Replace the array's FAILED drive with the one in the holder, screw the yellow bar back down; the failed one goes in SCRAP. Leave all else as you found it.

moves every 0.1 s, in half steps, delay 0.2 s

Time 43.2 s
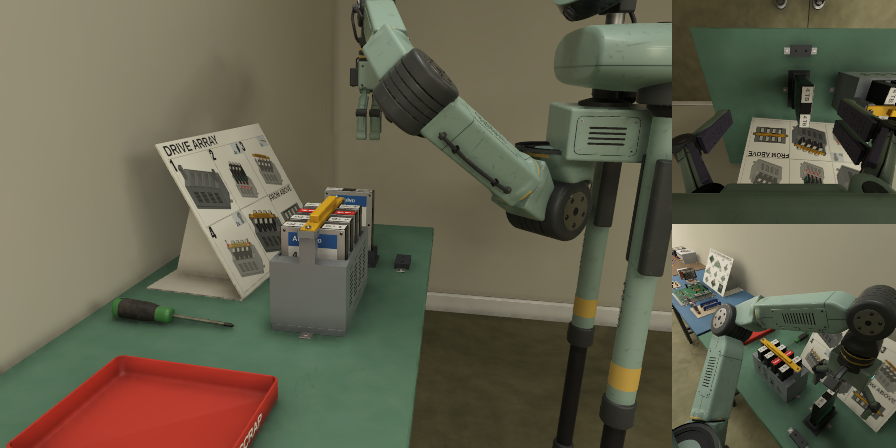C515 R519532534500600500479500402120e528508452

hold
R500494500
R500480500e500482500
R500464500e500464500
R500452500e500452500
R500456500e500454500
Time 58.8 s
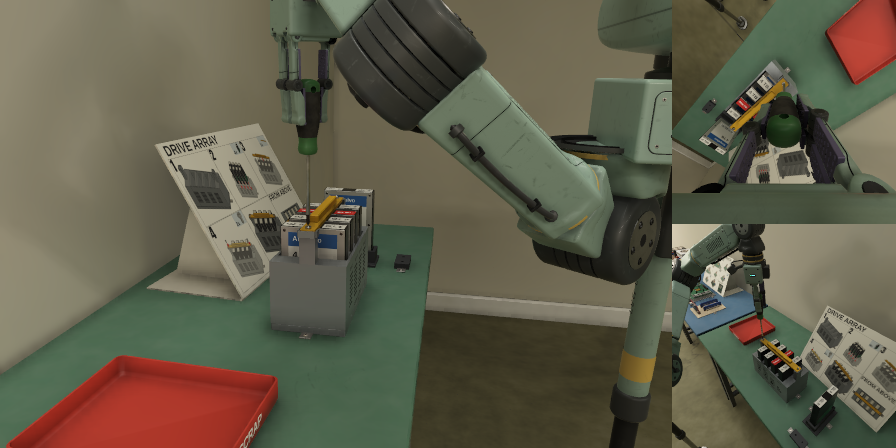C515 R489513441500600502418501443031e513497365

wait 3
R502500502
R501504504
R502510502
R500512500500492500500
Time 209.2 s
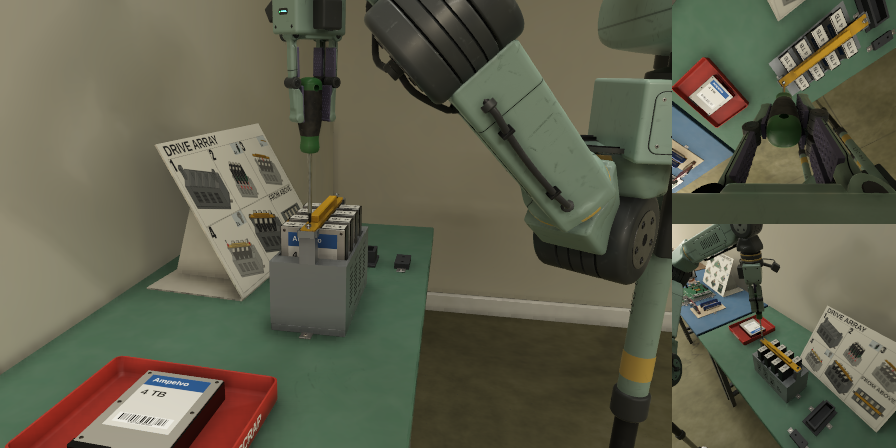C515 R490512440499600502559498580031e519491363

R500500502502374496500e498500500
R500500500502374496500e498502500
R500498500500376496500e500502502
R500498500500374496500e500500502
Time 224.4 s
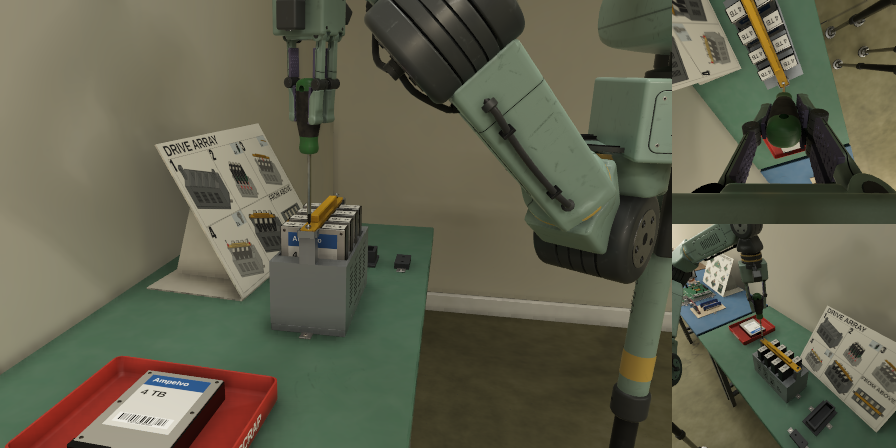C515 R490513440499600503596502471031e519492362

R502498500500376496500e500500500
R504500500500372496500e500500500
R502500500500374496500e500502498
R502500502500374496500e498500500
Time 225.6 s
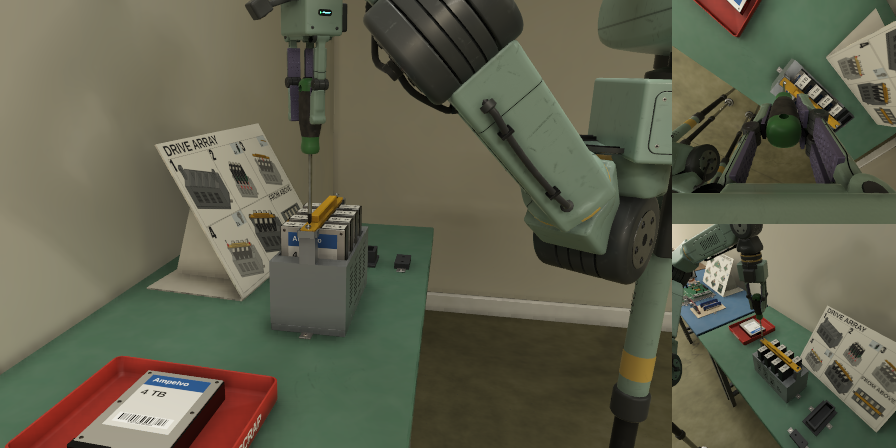C515 R491513441499600503436497577031e519491363

R500506500500424498500
R500512500500476500500e495510495
R500510500500544502500e471532503
R502506498500596502500e453550508
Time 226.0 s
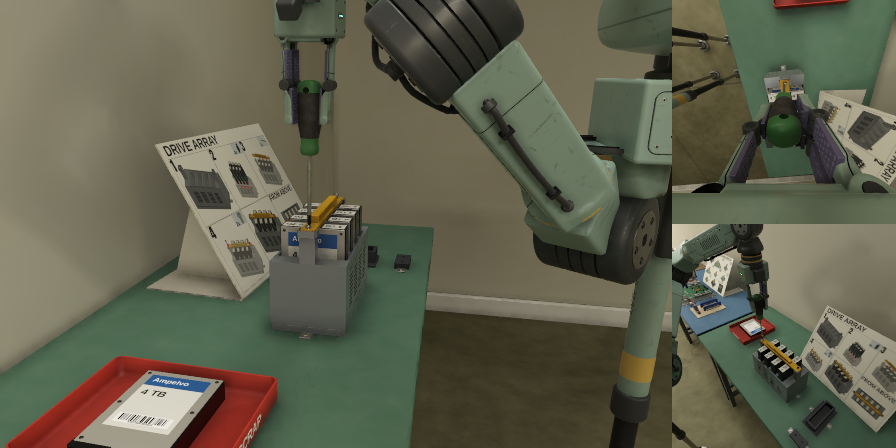C515 R490514441498600503406497534031e519492362

R502504498498624502500e463538510
R502504498498626502500e485516504
R500504498498628502500e496506500
R500504498498628502500e500502498
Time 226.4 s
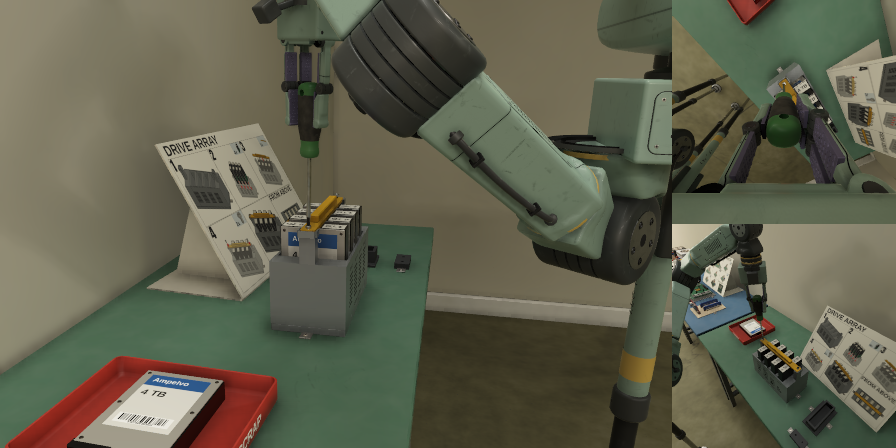C515 R490514441498600503452497587031e512499364

R500504498498630502500e500502498
R500504498498628502500e500500498
R500504498498628502500e500500498
R498504498498630502500e500502498
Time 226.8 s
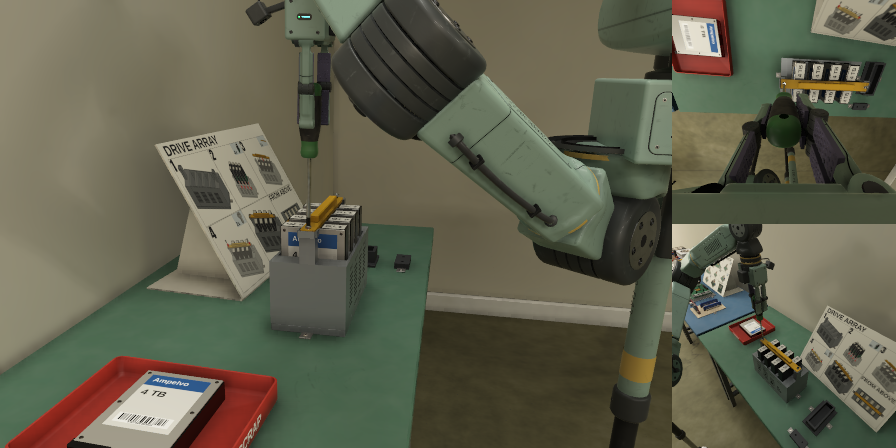C515 R490514440498600503548498588031e512499363

R500504498498628502500e500502500
R498504498498626502500e500502500
R498504500498628502500e498502500
R498504500498628502500e498500502
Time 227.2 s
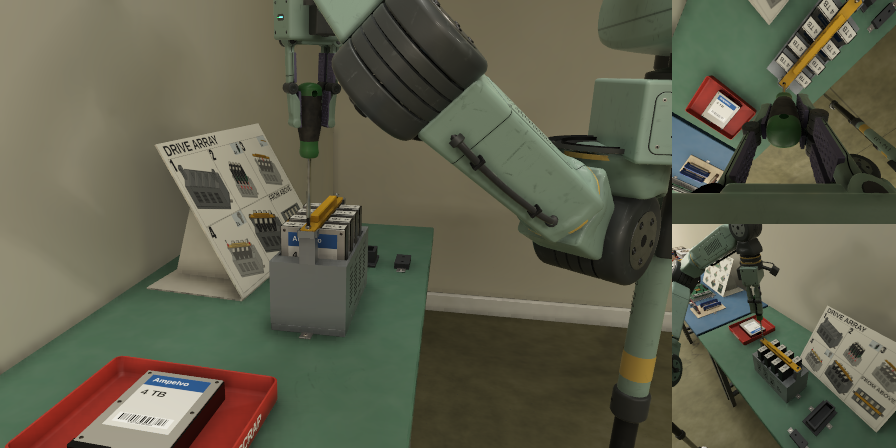C515 R490514440498600503599501517031e513499363

R500504500498628504500e498500502
R500504500498628504500e500500502
R498504502498628502500e500500502
R498504502498626502500e498498504
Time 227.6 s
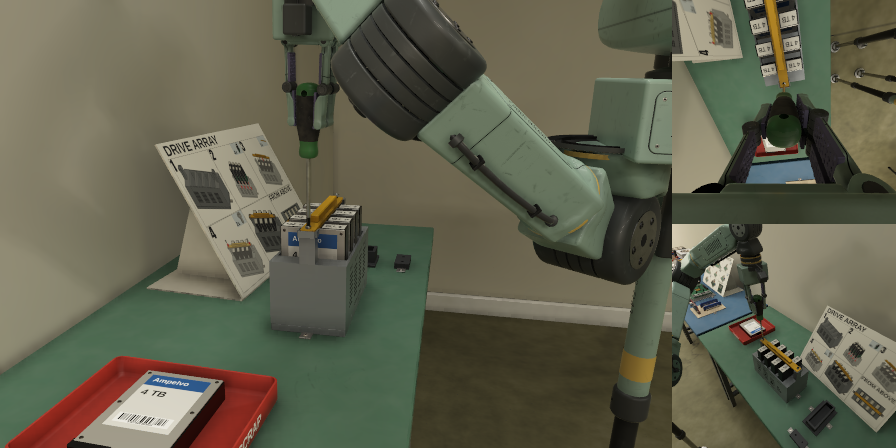C515 R490514440498600503575503434031e512499363

R500504502498626504500e498500502
R500504502498630504500e498502502
R500504502498632504500e500500502
R500504502498620502500e500500502
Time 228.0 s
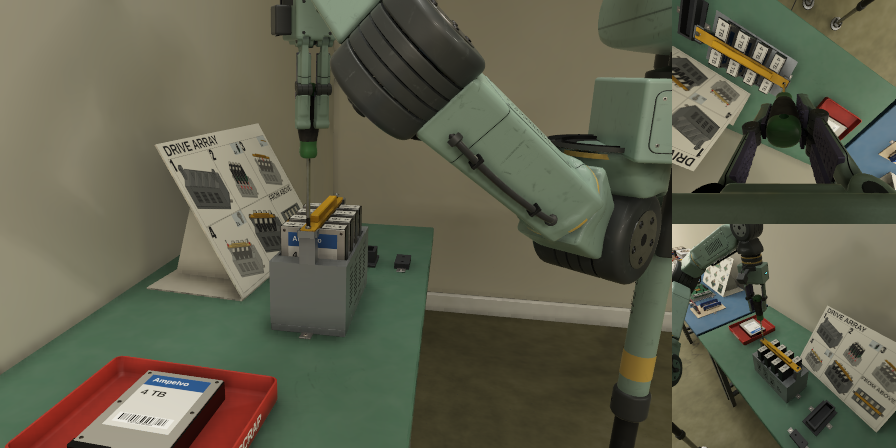C515 R490514441499600503495503400031e512499364

R502504500498576502500
R500504500500532500500
hold
hold
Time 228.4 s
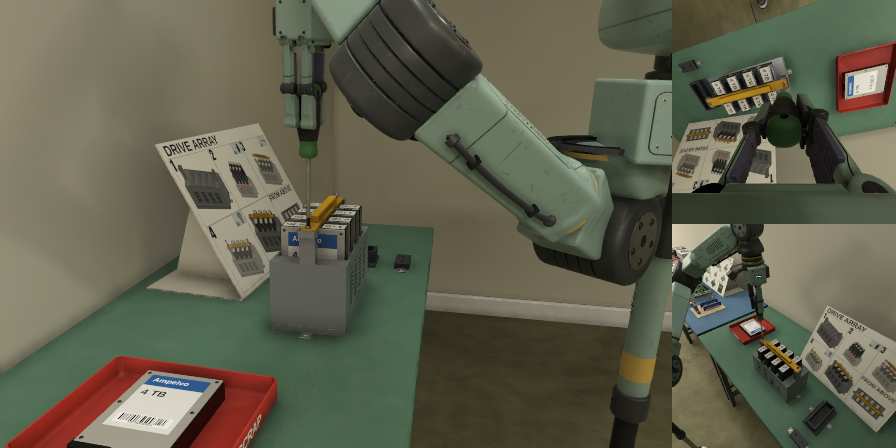C515 R490514441499600503452502412031e512499364

R502496500e508488499
R502490500498492500500e516478498
R500490498500452498500e533462494
R500494498500406496500e541458491
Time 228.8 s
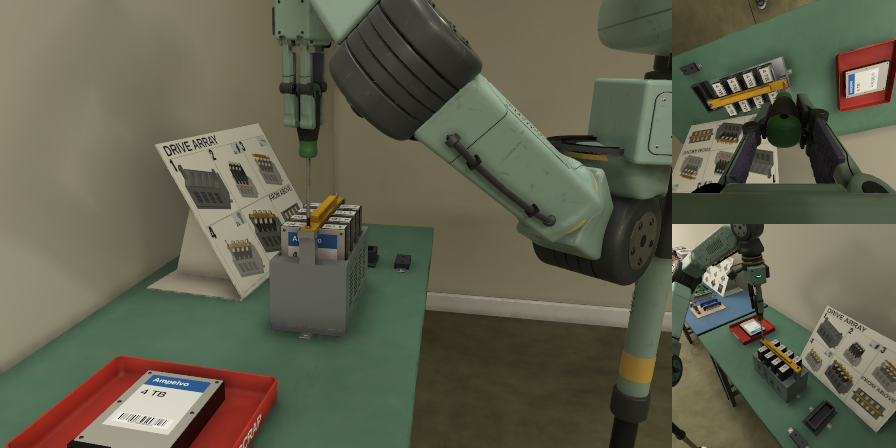C515 R490513441499600503453502412031e513497364

R500498498502378496500e531470492
R500498498500374496500e513490496
R500500498500372496500e502498498
R500500498500374496500e500500498
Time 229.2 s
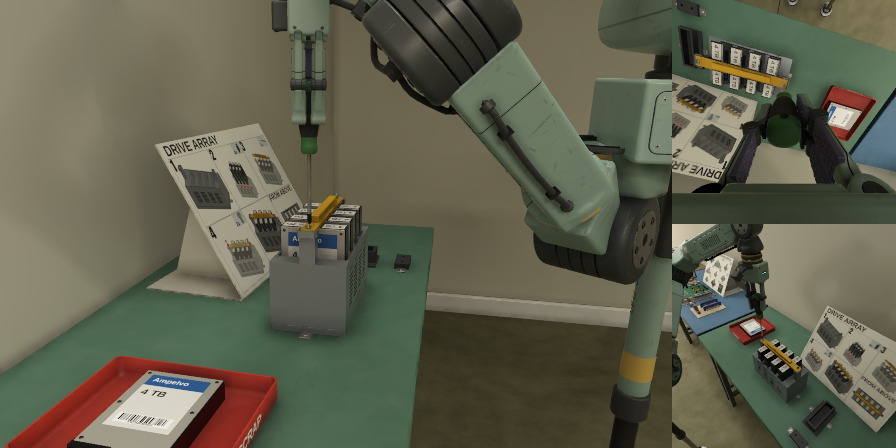C515 R490513440499600503526503404031e519492363

R502500498500374498500e500500498
R500500498500374496500e500502498
R500500500500372496500e500502500
R500500500502374496500e500500500
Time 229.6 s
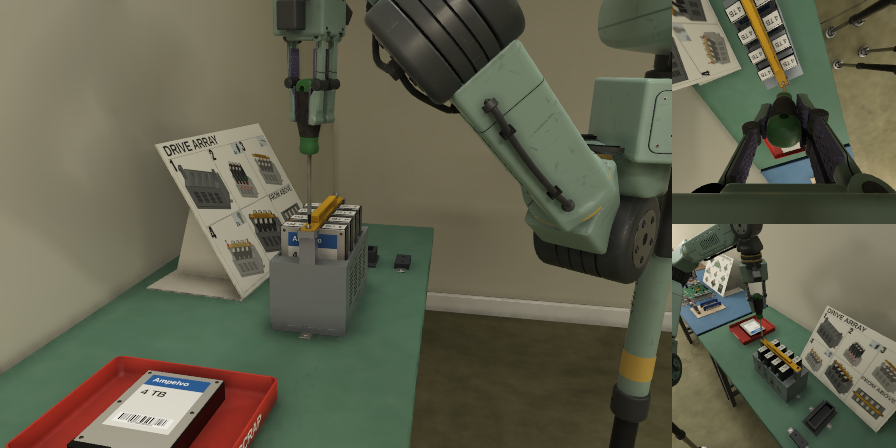C515 R490513440499600503596501471031e519491362

R502500500500374496500e502500498
R502498500500372496500e500500498
R502498500500372496500e500500500
R502500502500374496500e500500500
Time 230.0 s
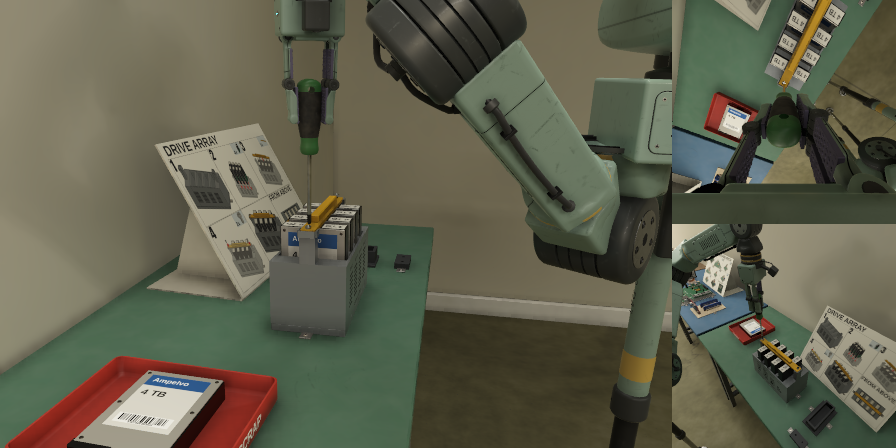C515 R490513440499600503582499557031e519491362

R502500502500376496500e500502500
R502500502500374496500e498502502
R500500502500372496500e498502500
R500500500500374496500e498500500
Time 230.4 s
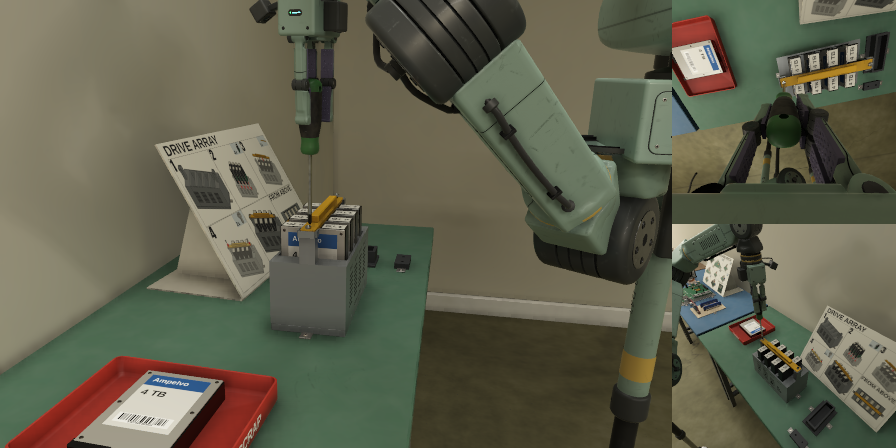C515 R490513440499600503518497598031e519492363

R500498502500374496500e500500500
R500498502500374496500e500500502
R500500502500374496500e500500502
R500500500500380496500e498502500
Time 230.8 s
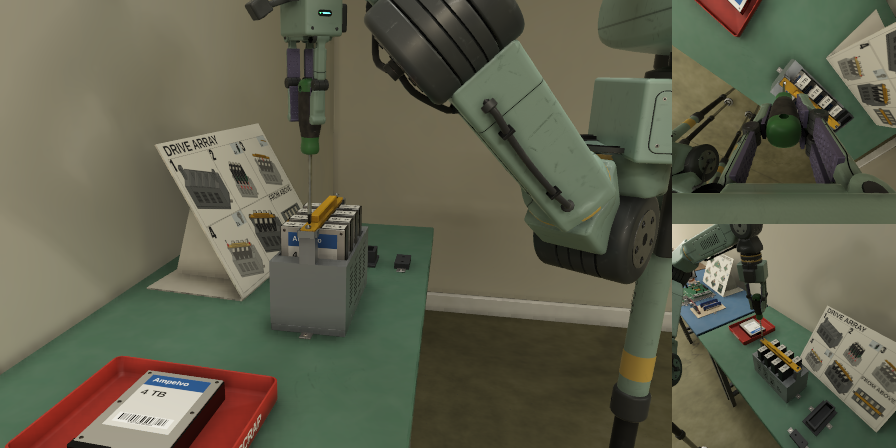C515 R490513441499600503427498569031e519491363

R500500500500424498500e498502500
R500500500500466500500
hold
hold
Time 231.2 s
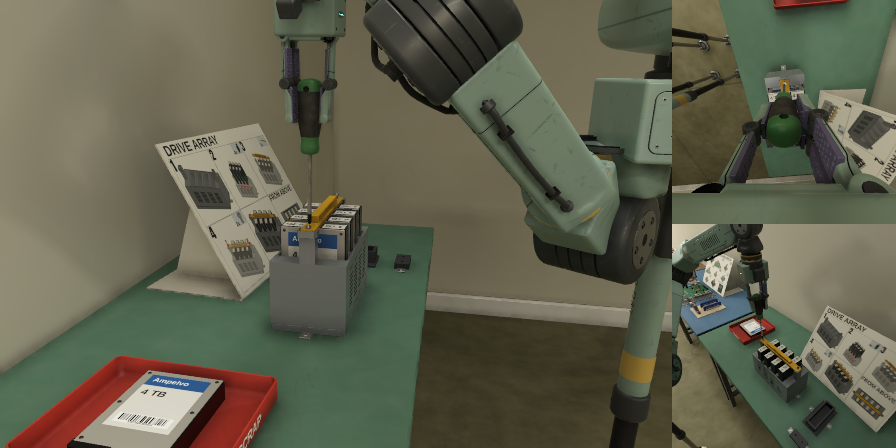C515 R490513441499600503404498530031e519492363

R498506502
R498512502500508500500
R498510502500546500500
R500504500500590502500
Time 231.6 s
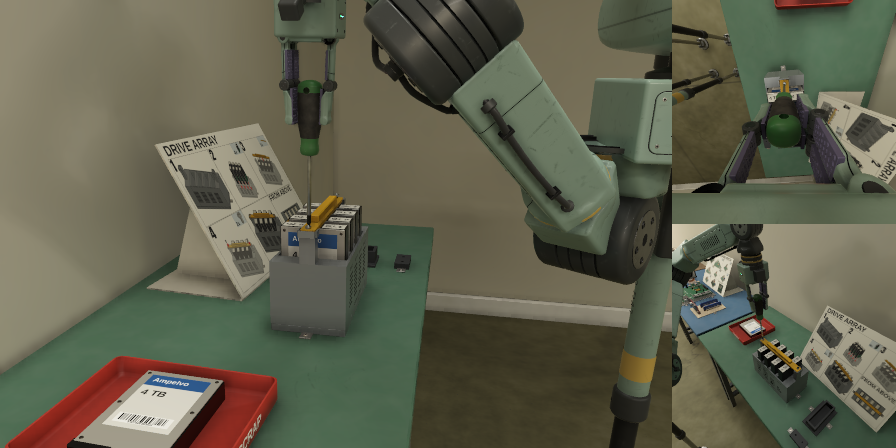C515 R490514441499600503405498531031e518492363

R500504500500614502500e461542509
R500504498500620504500e479524504
R500504498500620504500e494510497
R500504498500620504500e500504496
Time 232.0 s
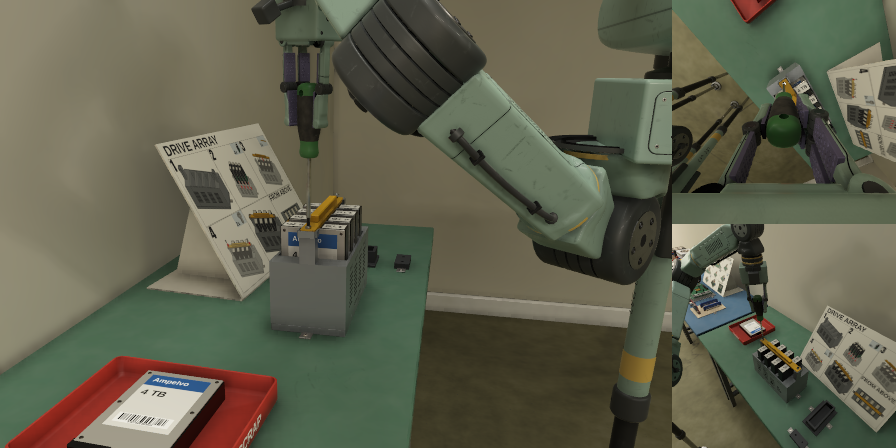C515 R490514441499600502457497590031e512498364

R500504500500620502500e500502498
R498504500500620502500e500500498
R498504500500622502500e500502498
R498504498500622504500e500502496
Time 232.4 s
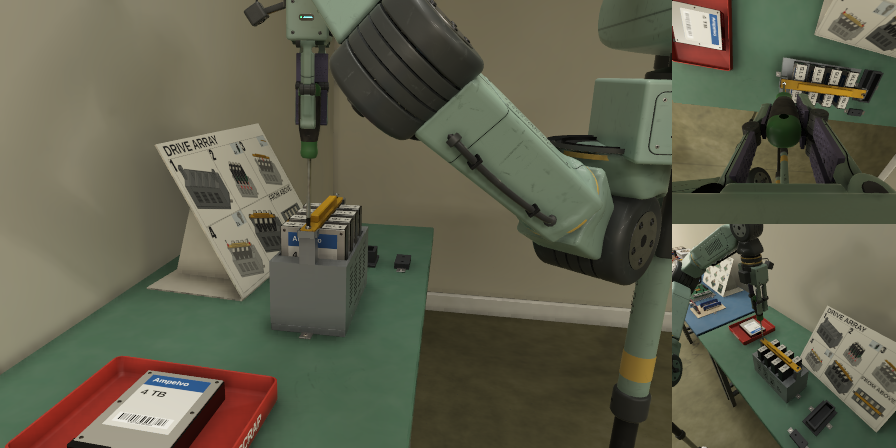C515 R490514441499600502538498592031e512499364

R500504500500622504500e500502496
R498504500500622502500e500502498
R498504500500620502500e500502500
R498504500500622502500e500502498
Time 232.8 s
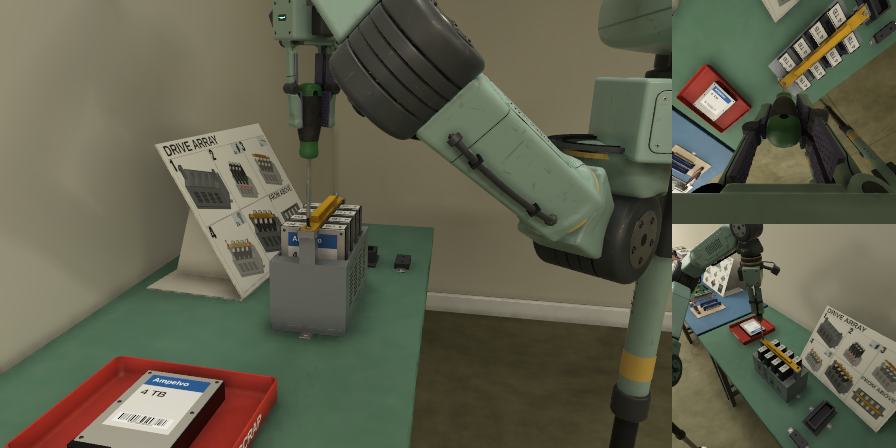C515 R490514440499600503591500542031e512499364

R500504500500622504500e500502498
R500504502500620504500e498502500
R498502502498620504500e498502502
R498502502498622502500e498500502
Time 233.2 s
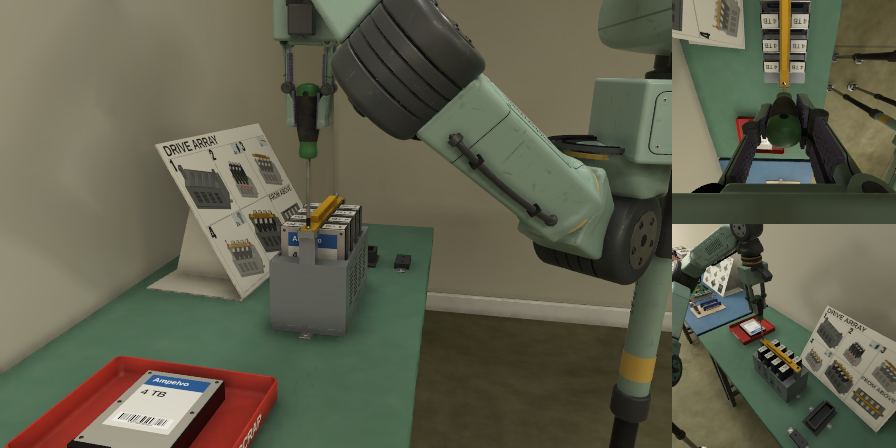C515 R490514440499600503586503450031e512499364

R498502502500618502500e500500500
R500504502500622504500e500500498
R500502502500618504500e500502500
R500502502500620504500e500502500
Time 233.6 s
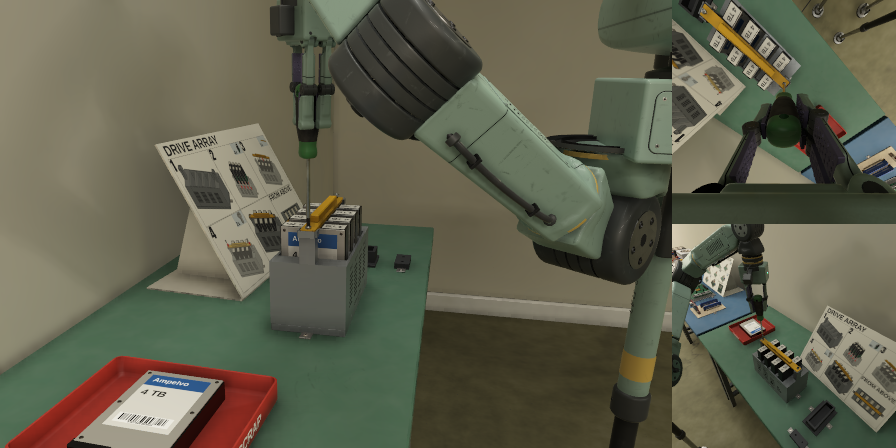C515 R490514441499600503520503402031e512499364

R500502502500622504500e500502500
R502502502500620504500e500500500
R502502502500620504500e500500500
R500502502500614504500e498502498
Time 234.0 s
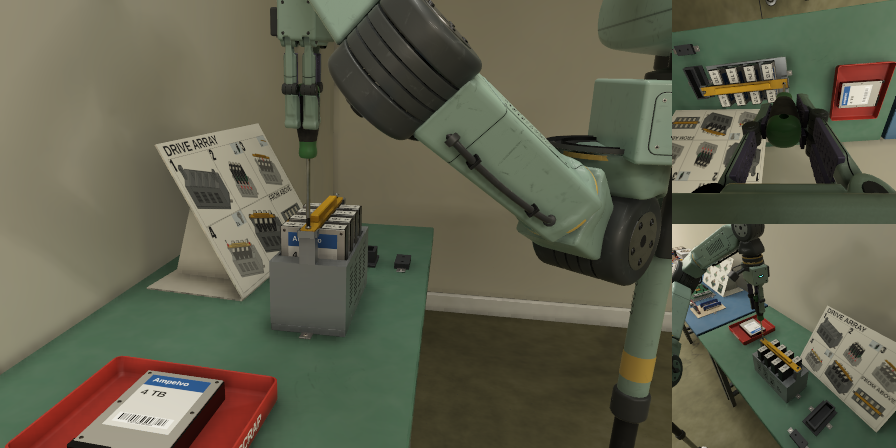C515 R490514441499600503441501419031e512499364

R500502500500576502500
R500500500500484500500e500500500
hold
hold
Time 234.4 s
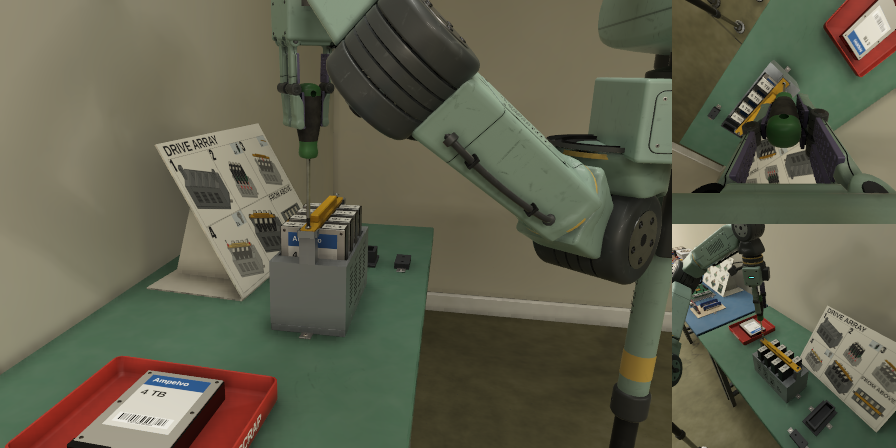C515 R490514441499600502418501443031e511499365

hold
hold
R500494500
R498490498502494500500e508490499
R498488498502474498500e521478496
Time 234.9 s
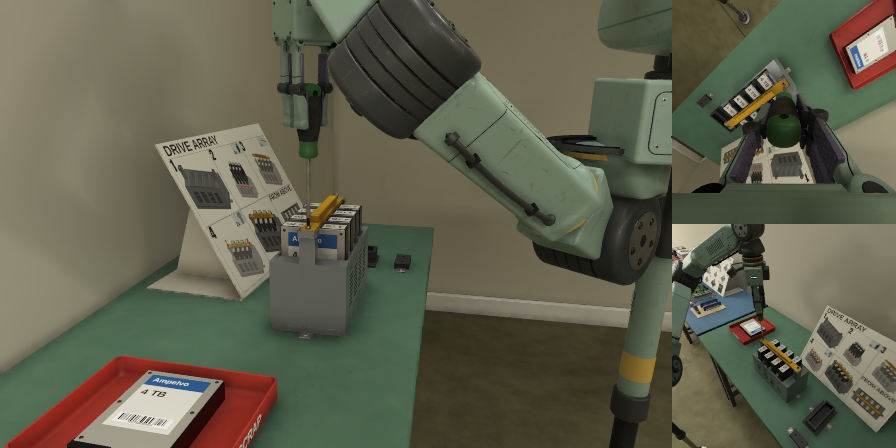C515 R490514441499600502424501435031e512499364

R500490498502450498500e531466494
R506498503500418498500e535464494
R511500507500394498500e523476497
R518500514500382496500e505490505
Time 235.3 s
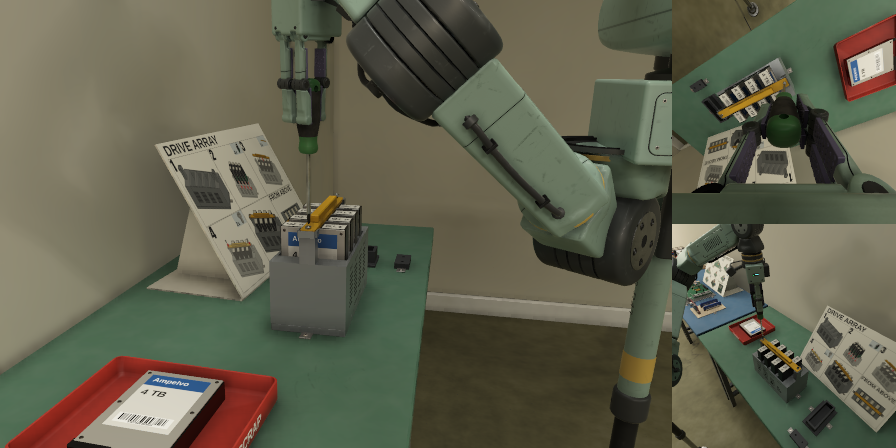C515 R490513441499600503458502409031e517493363

R521498523502376496500e493498511
R524498531503378494500e486500518
R526498537503378494500e483500526
R527500546501376494500e478500534
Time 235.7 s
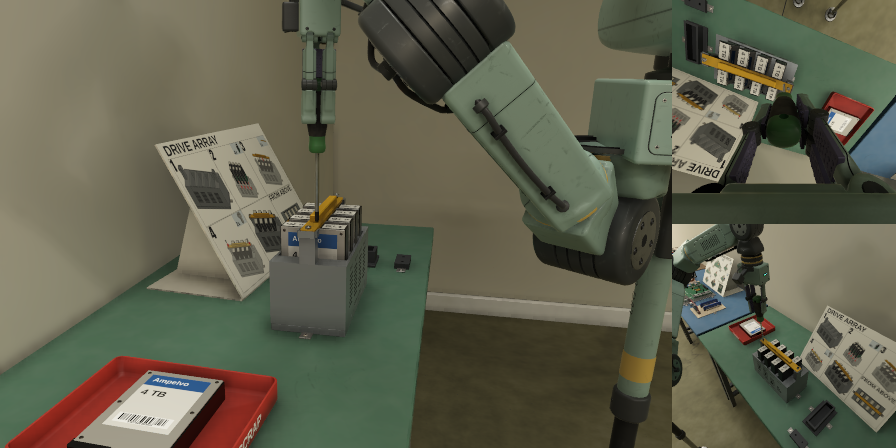C515 R494513445499600503532504405031e517491365

R526500552501376494500e475502539
R525498558503376494500e474502547
R523498559503378494500e474504549
R520498563503376494500e473502555
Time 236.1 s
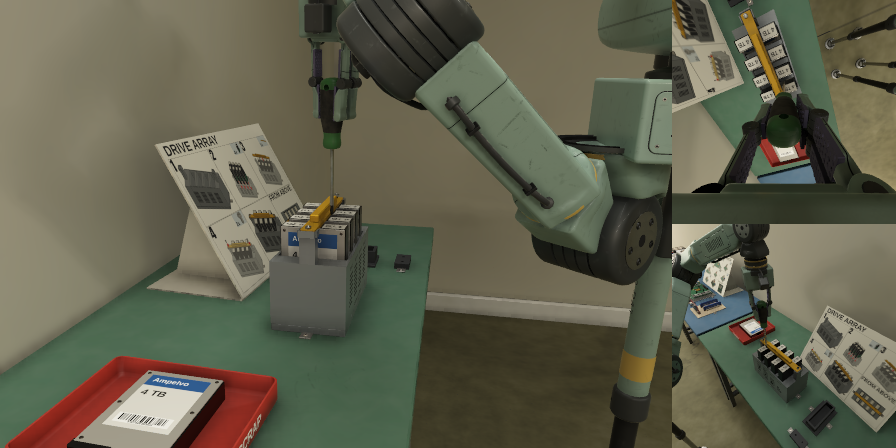C515 R500512457500600504596501474031e512491373

R516498564501376494500e475502559
R512500566501378494500e476502562
R508498565503378494500e480504562
R506498563503378494500e483504560
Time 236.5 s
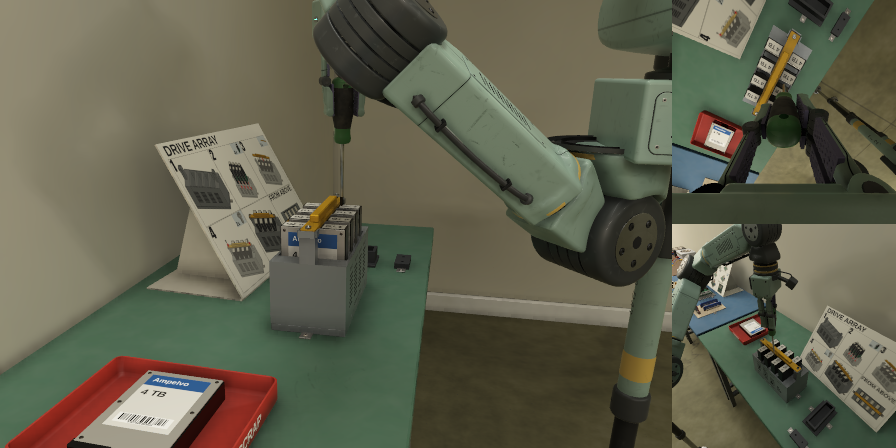C515 R503512469500600504588498548031e507492386

R501498561501376494500e486504561
R497498558501376494500e489502557
R495500554501376494500e492502551
R492500545501376494500e495502544
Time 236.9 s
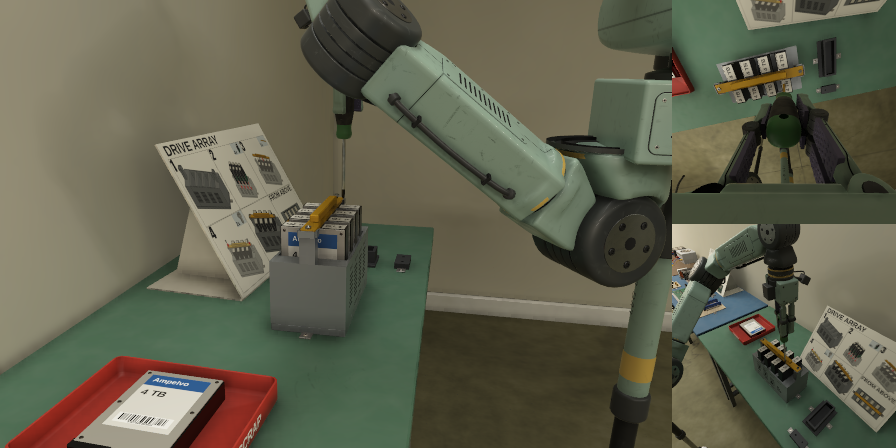C515 R503512483500600505509495599031e504492398

R489500537501378494500e498502536
R489498527501376494500e499502526
R492498519501386494500e500502516
R495498509500428496500e499502508
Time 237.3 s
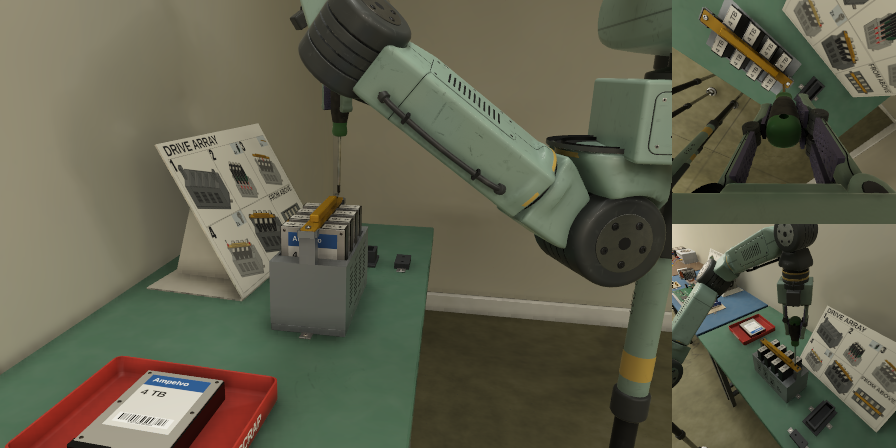C515 R501512489500600505437496578031e503492406

R498500504500470498500
hold
hold
hold
